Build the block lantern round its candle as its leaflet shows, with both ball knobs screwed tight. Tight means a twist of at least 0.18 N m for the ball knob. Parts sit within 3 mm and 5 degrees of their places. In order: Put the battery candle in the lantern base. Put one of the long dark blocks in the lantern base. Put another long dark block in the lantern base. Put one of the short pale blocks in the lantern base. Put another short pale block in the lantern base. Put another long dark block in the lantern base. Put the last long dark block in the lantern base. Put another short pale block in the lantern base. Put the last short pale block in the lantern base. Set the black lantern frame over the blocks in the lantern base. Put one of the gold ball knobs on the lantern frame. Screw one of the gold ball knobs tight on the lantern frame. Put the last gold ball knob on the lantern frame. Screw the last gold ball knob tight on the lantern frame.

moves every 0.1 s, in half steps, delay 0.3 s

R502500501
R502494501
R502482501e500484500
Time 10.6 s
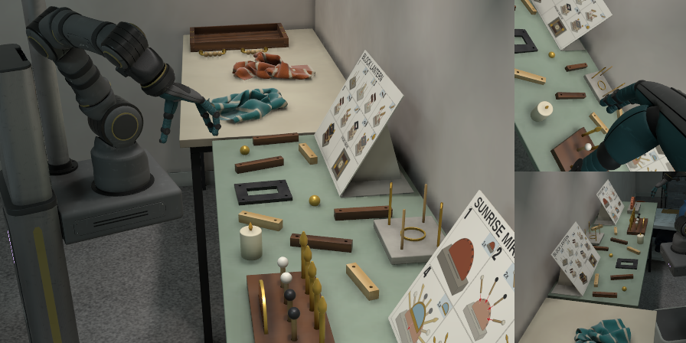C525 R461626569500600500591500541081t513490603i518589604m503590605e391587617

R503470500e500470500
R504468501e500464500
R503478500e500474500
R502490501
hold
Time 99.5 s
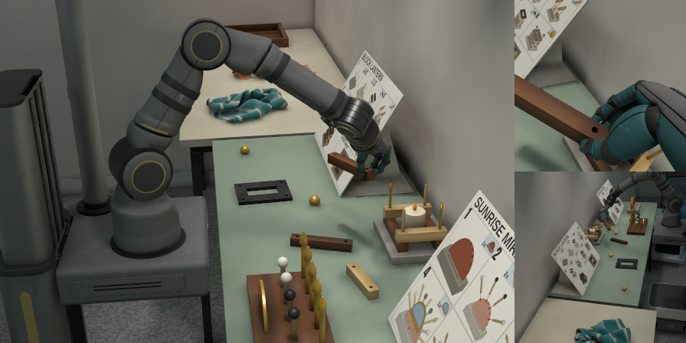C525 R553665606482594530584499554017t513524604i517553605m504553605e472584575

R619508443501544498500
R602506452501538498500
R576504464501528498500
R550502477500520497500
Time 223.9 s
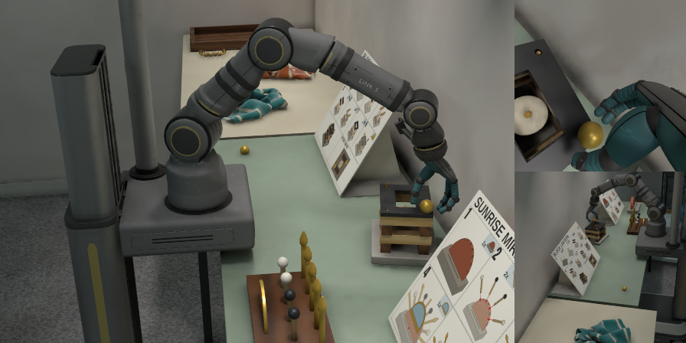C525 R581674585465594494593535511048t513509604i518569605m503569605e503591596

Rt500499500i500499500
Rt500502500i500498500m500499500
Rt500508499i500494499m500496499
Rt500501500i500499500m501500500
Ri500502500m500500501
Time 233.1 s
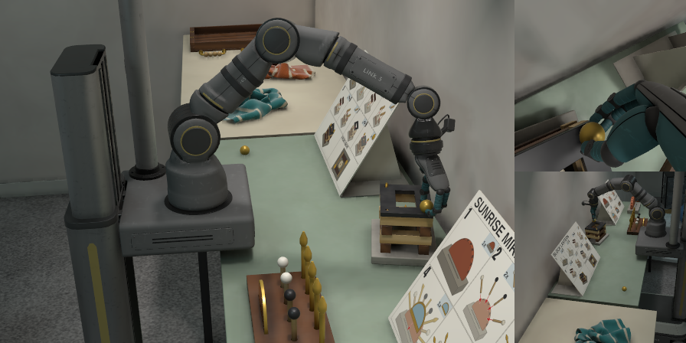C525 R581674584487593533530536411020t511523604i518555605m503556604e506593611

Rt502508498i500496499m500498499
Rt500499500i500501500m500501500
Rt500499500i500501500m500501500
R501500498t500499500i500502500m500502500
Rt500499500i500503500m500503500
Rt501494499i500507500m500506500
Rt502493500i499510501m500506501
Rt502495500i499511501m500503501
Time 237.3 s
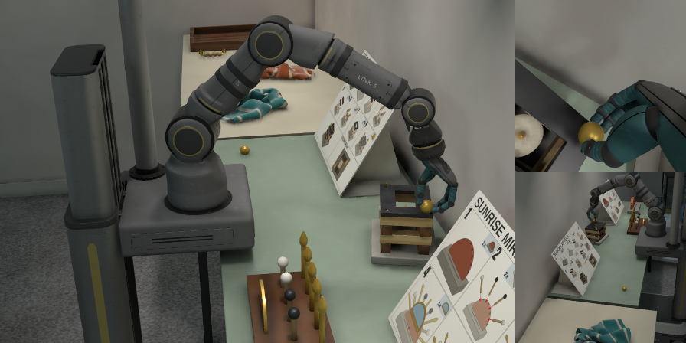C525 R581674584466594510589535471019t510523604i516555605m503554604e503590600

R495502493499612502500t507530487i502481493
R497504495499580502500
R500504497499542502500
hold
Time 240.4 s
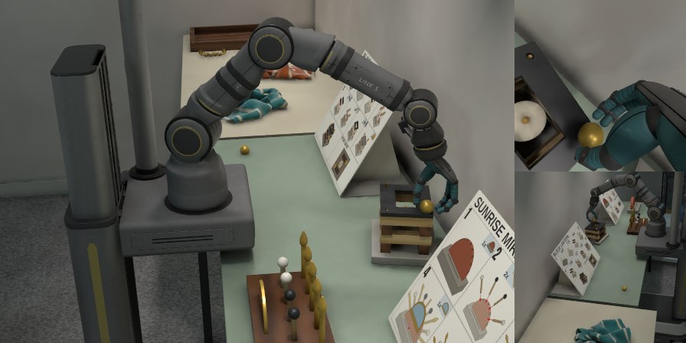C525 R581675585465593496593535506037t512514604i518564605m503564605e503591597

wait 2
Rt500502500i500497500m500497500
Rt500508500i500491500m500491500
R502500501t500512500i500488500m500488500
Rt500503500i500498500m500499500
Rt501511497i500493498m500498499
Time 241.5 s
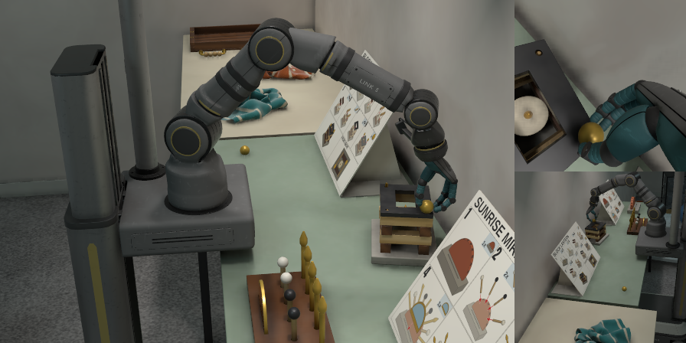C525 R581675585465593494593536511024t512521604i518557606m503557605e503591596

R502502491500608500500t504530488i499479492m501492497
R499502492500618500500t507531487m501491497
R498502490500622500500
R496502492499616502500t512532487i500483494
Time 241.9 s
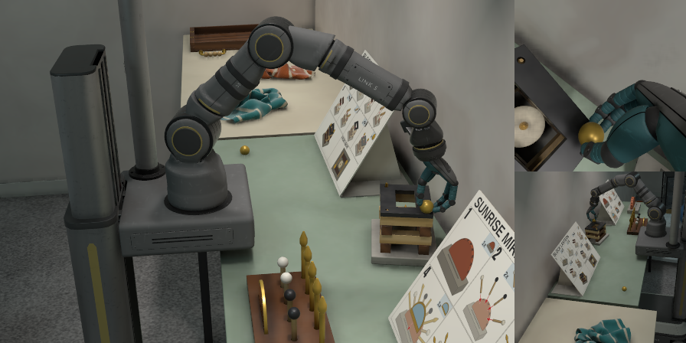C525 R581675585465594504592535486021t509522604i519555605m503555605e503591598

R498502493499584502500
hold
Rt513530487i499485494m500490496
Rt514529488
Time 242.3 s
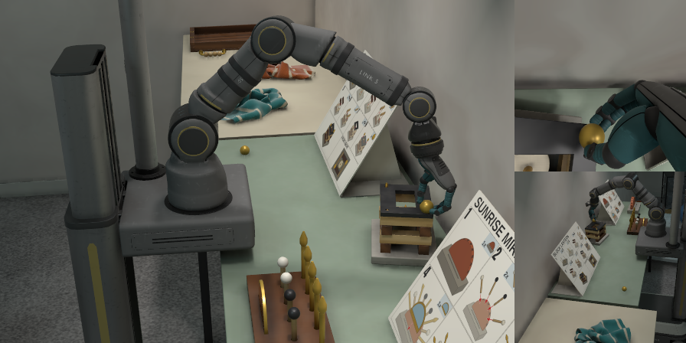C525 R582674584476594526563535431020t506522604i518553604m504556605e504591606

Rt515528489i498487495m500491497
Rt512521493i498490496m500493497
R498502499500502500500t504508499i499496499m500498499
Rt499500500i501500500m500501500
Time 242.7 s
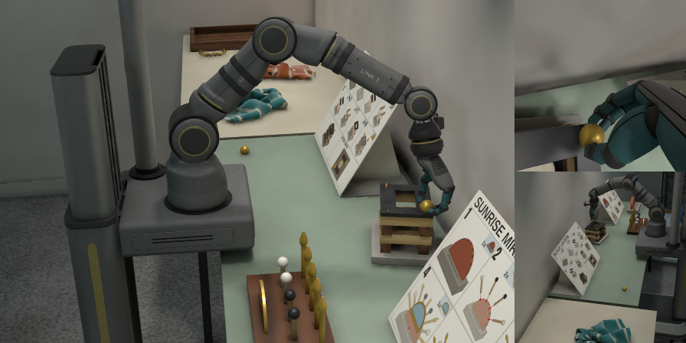C525 R582674584479594528554535424019t506522604i519552604m504555605e505592608

Rt499499500i500501500m500501500
R498502499t500499500i500502500m500502500
Rt501498500i500502500m500502500
Rt502494500i500506500m500506500
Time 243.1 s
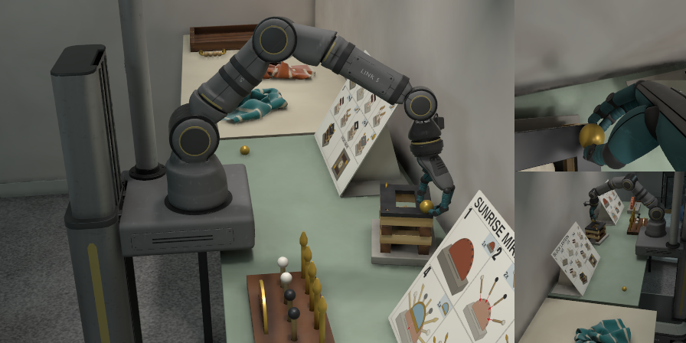C525 R582674584479594528554535424022t505521604i520553605m504557605e505592608

Rt505492500i499510500m500507500
Rt505496500i498509500
Rt504499500i498504500
R501500498500496500500t503501500m500500501
R500498500500480500500
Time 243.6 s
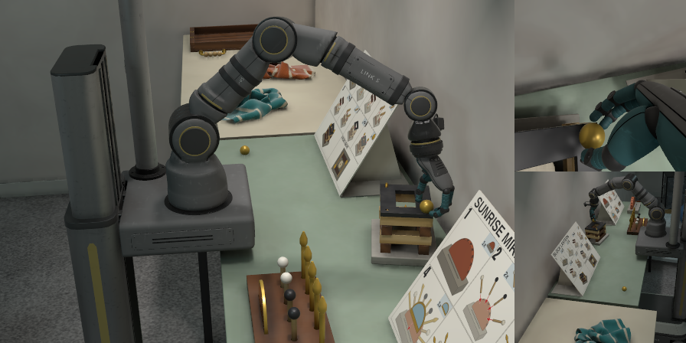C525 R582675584479594528554535423034t508515604i520560605m504562605e505592608

R502498501500458500500
R502498504500428500500
R503498505500402500500
R503498505500386500500
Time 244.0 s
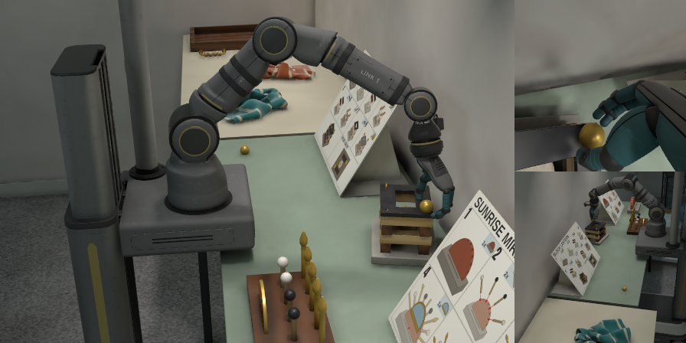C525 R582675584478594527556535425038t512514604i518564605m504564605e505592608

R501498506500384500500
R501498506500400500500
R499498504500422500500
R500500503500452500500
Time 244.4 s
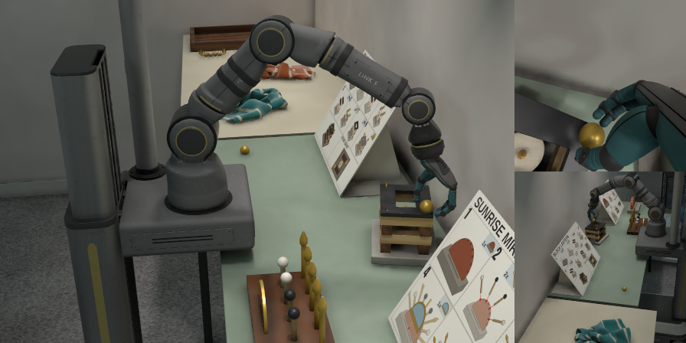C525 R582675584468594516582535455037t512514604i518564605m504564606e504590602

hold
hold
hold
hold
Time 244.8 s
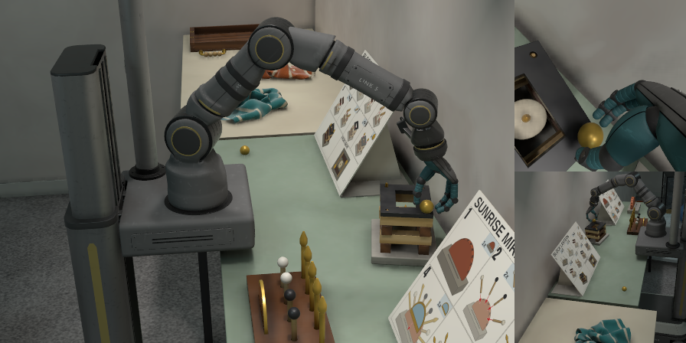C525 R582674585465594495593535508037t512514604i518564605m504564606e503591596

R500500497
Rt500502501i500498501m500496500
R498502499t500508501i500493501m500491500
Rt500512500i500488500m500488499
R500500500i500493500m500494500
Rt500500499i500493499m500499499
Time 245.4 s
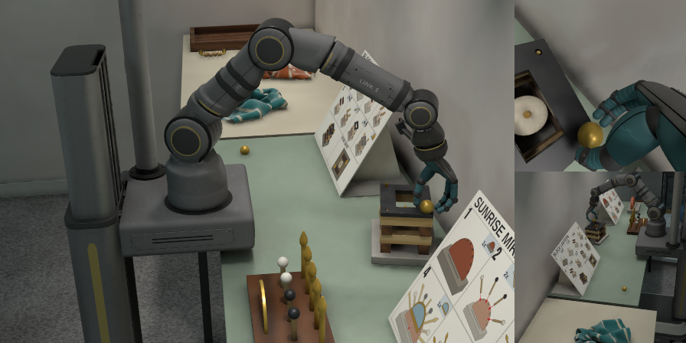C525 R582675585465594494593535511037t512514604i518564605m504564606e503591596

Rt502513497i500492498m500495498
Rt503525491i499484494m500491496
Rt504534486i499479491m500489495
R498500499502506501500m500490496
R500500497502538501500i499478491
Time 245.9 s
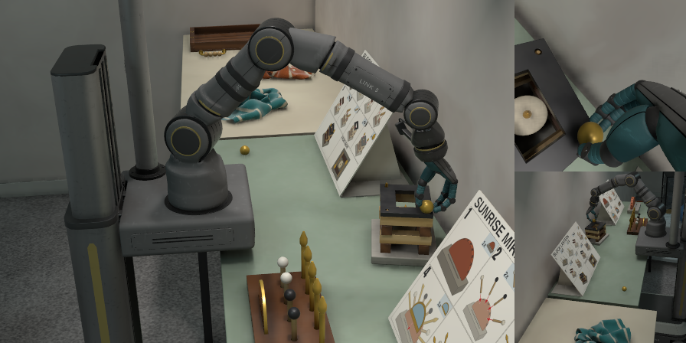C525 R582675584465594494593535511023t512520605i518557606m504555605e503591596

R501500496502574501500i499477491m501490496
R501500493500600500500
R499502492500610500500i501480492
R498502490499612502500t510531487i501481493
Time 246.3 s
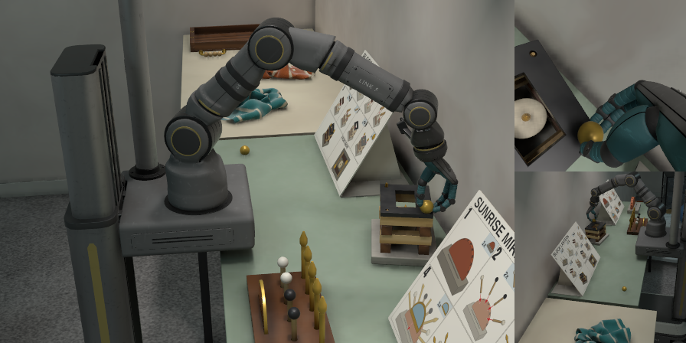C525 R581675584465594499594535501021t510522604i516556605m503554605e503591596

R496502489499608502500t512529488i500483494
R496502492499578502500t514528489i498485494m500489496
Rt515527490i498486495
R500502500t515527490m500491497
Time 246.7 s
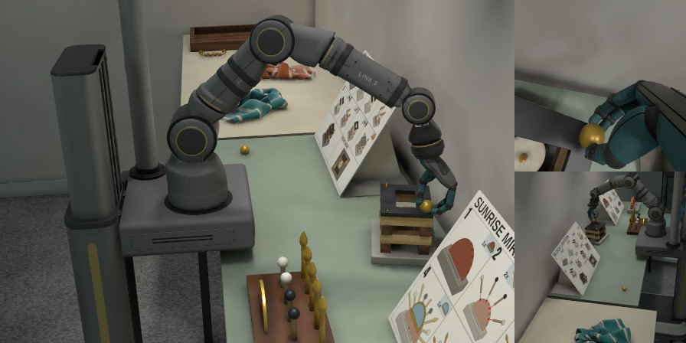C525 R582675584470594518580535451019t504522604i519553605m504555605e504590604

Rt516526491i499486495m500493498
Rt516525491m500494498
Rt512519495i498490497m500495499
Rt504507499i499497499m500499499
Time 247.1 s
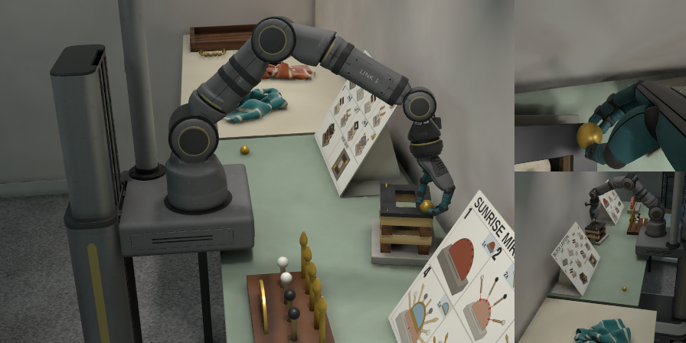C525 R581674583477594527559535427018t505523604i519553605m503553605e505591607

Rt499500500i500501500m500501500
Rt500499500i500501500m500501500
Rt501499500i500502500m500502500
R499502502500500500500t501498500i500502500m500503500
Rt503495500i500506500m500506500
R500500500t506492500i499510500m501510500
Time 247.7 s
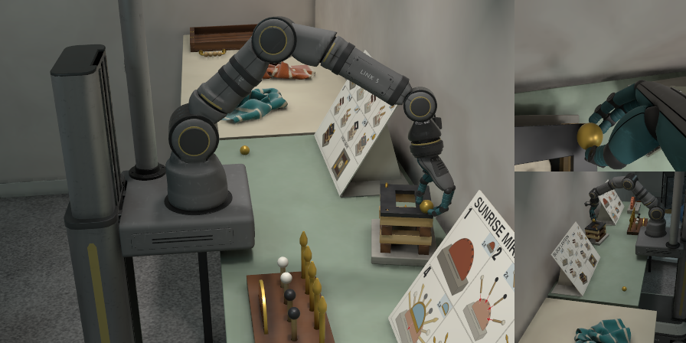C525 R582675583477594527559535427022t504520604i519555605m503554605e505591607

Rt506495500i499508500
Rt505498500i499503500
R501498498500496500500m500501500
R502498501500482500500
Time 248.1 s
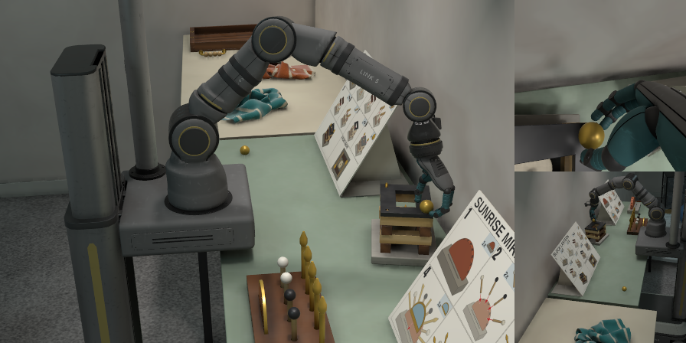C525 R581675584477594527559535427036t508514604i518563605m503562605e505591608

R502498501500460500500
R502498504500432500500t501501500
R502498504500408500500t501501501
R501498506500394500500
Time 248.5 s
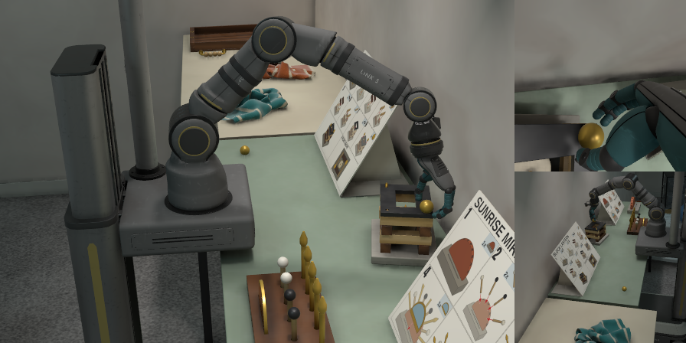C525 R582675584476594525563535431038t512514604i518564605m504565605e505591607

R501498506500392500500
R501498506500406500500
R500500503500426500500
R500500503500456500500
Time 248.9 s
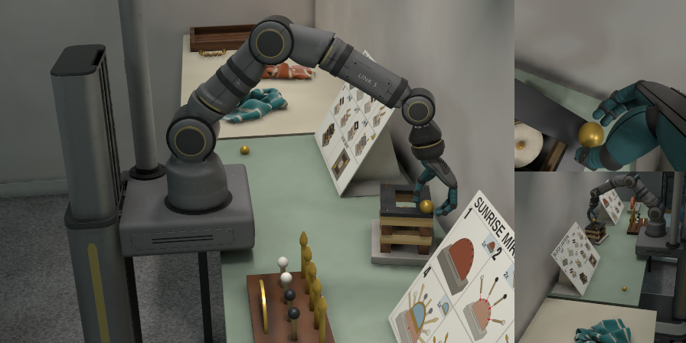C525 R581675584466593509589535472037t512514605i518564605m504565605e503590602

hold
hold
hold
hold
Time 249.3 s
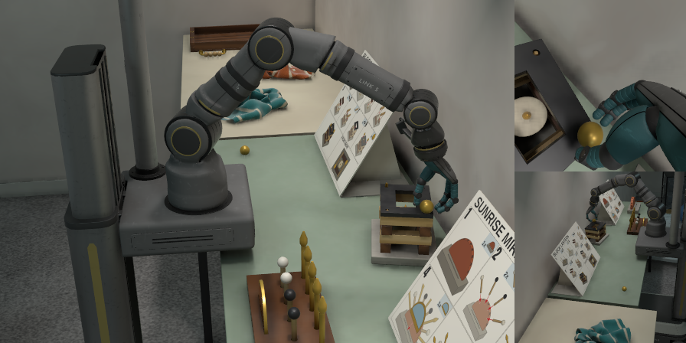C525 R581675585465594494593535510037t512515605i518564605m504565605e503591596

R498502499t500503500i500498501m500498501
Rt500509500i500492501m500492501
Rt500512500i500488500m500488500
Rt500503499i500496499m500498499
Rt501507498i500495498m500500499
R500500500502498501500t501511497i500493498m500499499
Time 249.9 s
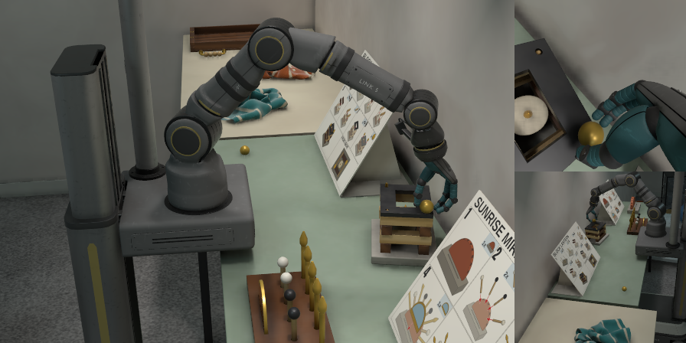C525 R581675585465594494593535511032t512518605i518562606m504562606e503591596

R501500498502504501500t501513497i500491498m500496499
R503500497500536500500t501513497i499490498m500496499
R501500496500574500500t501514497i499489498
R501500493500600500500t502515496i499489497
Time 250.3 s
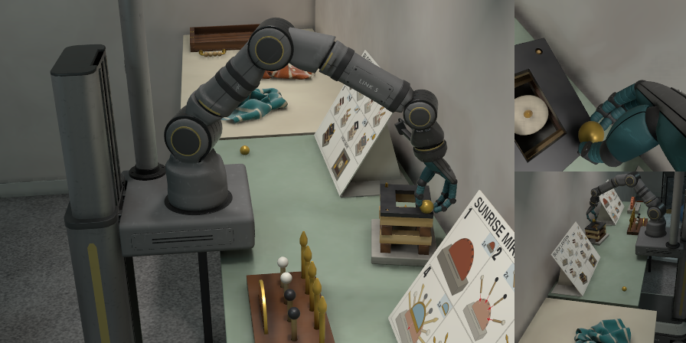C525 R581675584465594494593535511025t513521604i518558605m504558605e503591596

R501500493500610500500t504517495m500497499
R499500492500614500500
R498500493498608499500t509518495i499489497m500496499
R498500493497578500500t510519495m500495499
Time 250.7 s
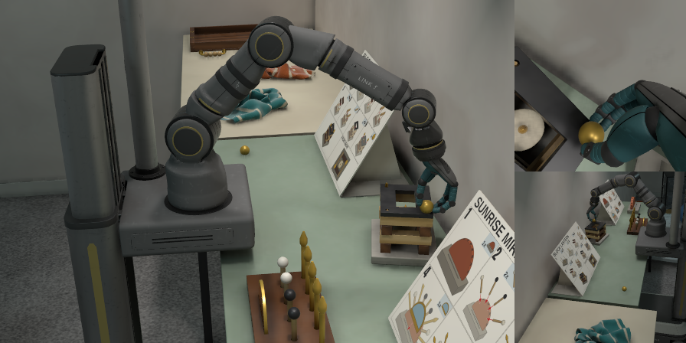C525 R581675584465593507591536480022t509522604i518556606m504557604e503590600

R500502497t511520494i499488496
R503502500
Rt512522493i498487496m500496499
Rt513523493i498487496
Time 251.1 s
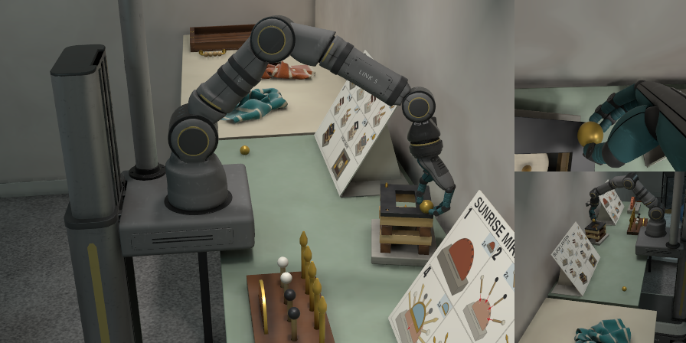C525 R581674584474594524566535434021t507522604i518555605m504556604e504591607

Rt510518495i498490497m500497499
Rt504506499i500496499m500499500
Rt500499500i501500500m500501500
Ri501501500m500502500
Rt501499500i500502500m500503500
Rt502498500i500503500m500503500
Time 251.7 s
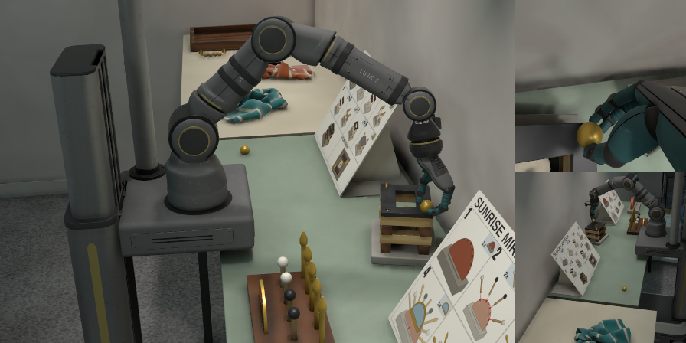C525 R581674583477594526559535427020t506522604i518555605m503554604e505591608

Rt503495500i500507500m500506500
Rt505493500i499507500m500506500
Rt505495500m500505501
Rt504498500
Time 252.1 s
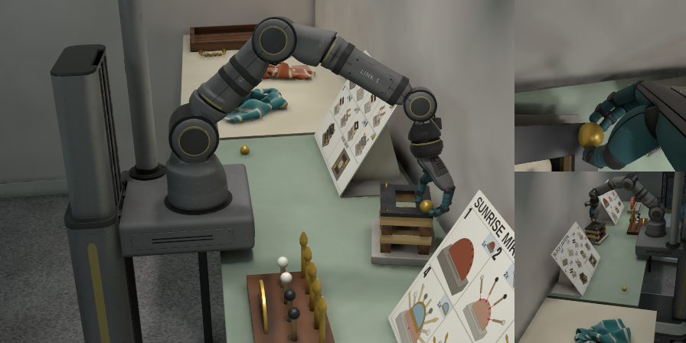C525 R582675584477594526559535427026t506519604i519558605m503558604e505591608

R500500500501498498500t502501500
R500498500501482498500m500501500
R502498501500460500500t501501500
R502498504500430500500
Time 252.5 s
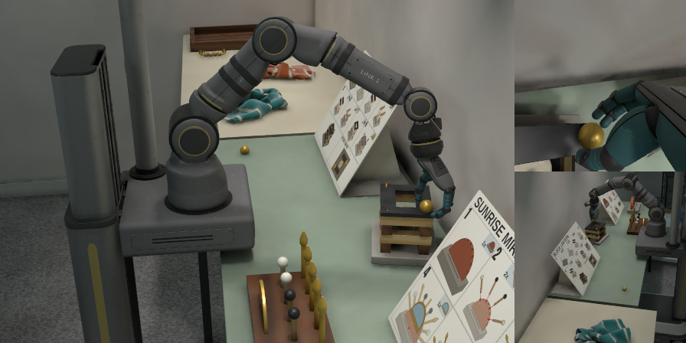C525 R582675584477594526559535427038t511513604i518564605m503563605e505592608

R502498504500408500500
R501498506500394500500
R501498506500392500500
R501500506500406500500
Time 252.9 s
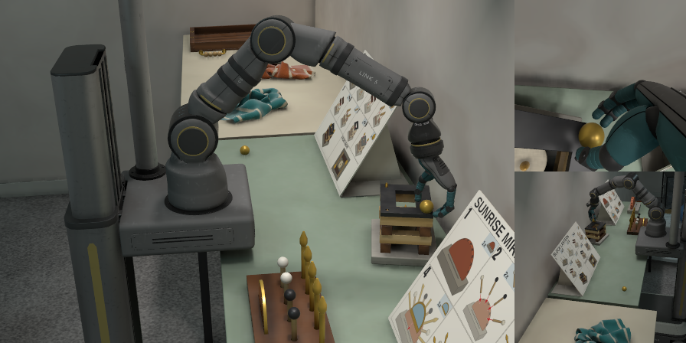C525 R582675584471594519576535445037t512515604i518564605m503564605e504591606

R500500503500426500500
R499500502500456500500
hold
R500500500502494501500
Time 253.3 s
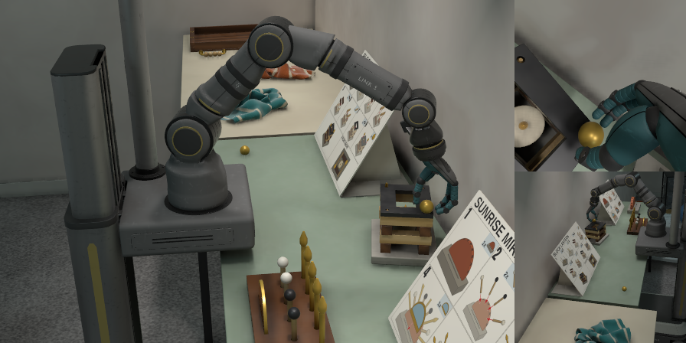C525 R581675584465594499594535498037t512515604i518564605m503564605e503590598

hold
hold
hold
hold
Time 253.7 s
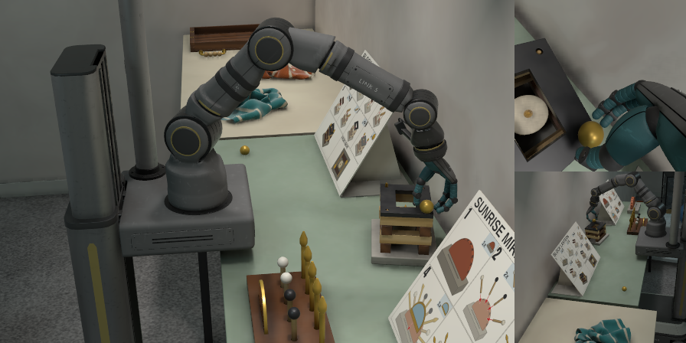C525 R581675584465594494593535511037t512515604i518564605m503564605e503591596

R500502500t500502500i499498500m500497500
Rt500508500i499492500m500492500
Rt500511500i500488500m500488500
Rt500503500i500496500m500498500
Rt501508498i500496499m500499499
R500500500t502520494i499489496m501496498
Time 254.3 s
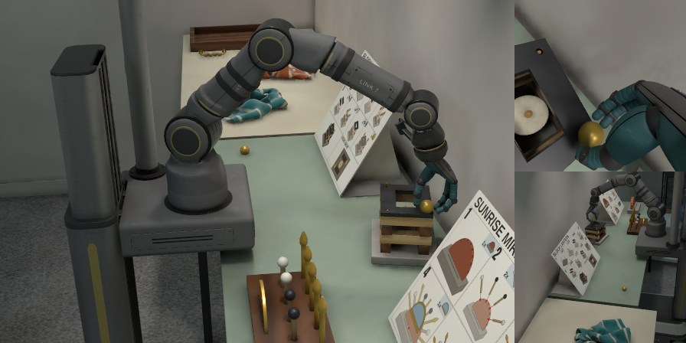C525 R581675585465593494593536511032t513517604i518561605m503561605e503591596

Rt503530488i499481493m501491496
hold
R501500498500508500500t503530488i500478492m500491497
R503500497500542500500
R502500494500584500500
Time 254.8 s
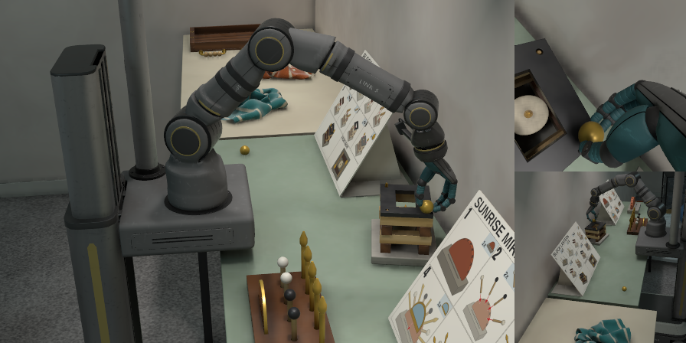C525 R581675585465593495593535511022t513522604i517558605m504555605e503591596

R501500493500614500500t504531487i498479492
R499502492500626500500i498482493
R499502492500628500500
R496502492499622502500t514530488m500491497
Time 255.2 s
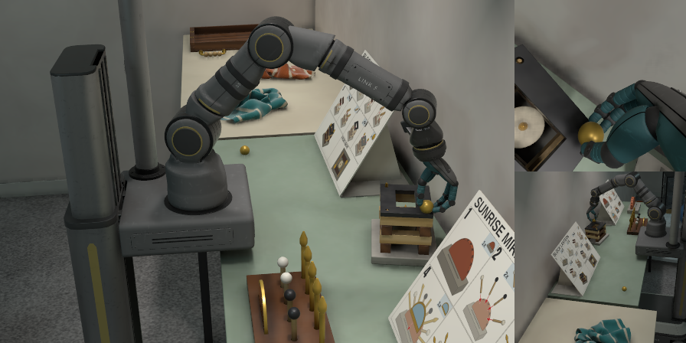C525 R581675584465594505592535484020t509522604i519554605m503555604e503590598

R497502495499588502500
R497502495499548502500t520529488i497487494
R498502499t520528489i497487495
Rt519527489m501493497
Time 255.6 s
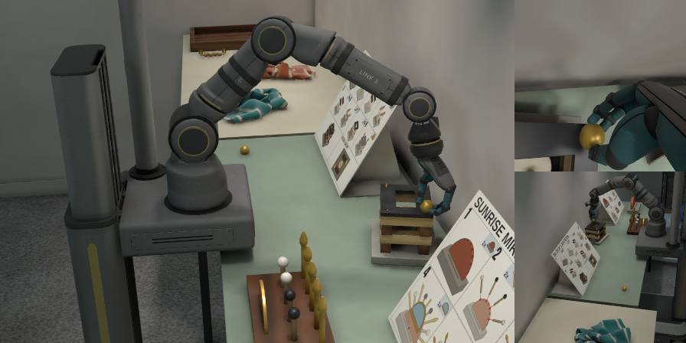C525 R582674584478594527558535427017t502524603i520551604m503556605e504591607

Rt520526489i497487495
Rt513520494i498490497m501495498
Rt505507499i499496499m500498499
Rt499500500i501500500m499500500
Rt500499500i501501500m499501500
Rt501498500i500502500m500502500
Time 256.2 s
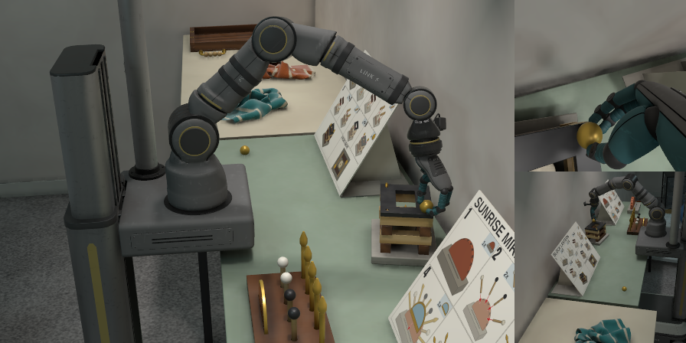C525 R581674583481594530548535420017t504524603i519554604m503554605e505592609

Rt502498500i500502500m500503500
Rt503494500i500506500m500506500
Rt507491501i499511500m501510500
Rt508493501i498508500m501507500
